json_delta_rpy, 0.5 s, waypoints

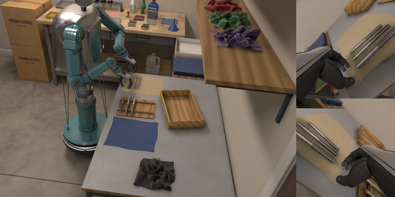R 365 -107 844, 0 0 -100, 100 0 0, 30, tips 15 25 124, 21 69 125, 4 69 126. L 364 124 841, 0 0 -100, -100 -1 0, 30, tips 15 -24 124, 22 -70 125, 4 -69 126. Base. Camera 683 -1730 1960, -7 80 -59, 99 13 6

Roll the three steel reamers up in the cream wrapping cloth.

{"right": {"position": {"x": -0.6, "y": 9.4, "z": -13.2}, "rotation": {"roll": 0.1, "pitch": -0.1, "yaw": 0.0}, "thumb": {"thumb_x": 0.0, "thumb_y": -0.3, "thumb_z": 0.1}, "index": {"index_x": 0.0, "index_y": 0.2, "index_z": 0.0}, "middle": {"middle_x": 0.0, "middle_y": -0.5, "middle_z": -0.5}}, "left": {"position": {"x": -3.4, "y": -4.5, "z": -9.9}, "grip": 0.32, "thumb": {"thumb_x": 0.2, "thumb_y": 0.4, "thumb_z": 0.0}, "index": {"index_x": 0.0, "index_y": -0.1, "index_z": 0.0}, "middle": {"middle_x": 0.0, "middle_y": -0.1, "middle_z": 0.0}}, "base": {"forward": 0.0, "left": -0.2, "turn_left": 0.0}}
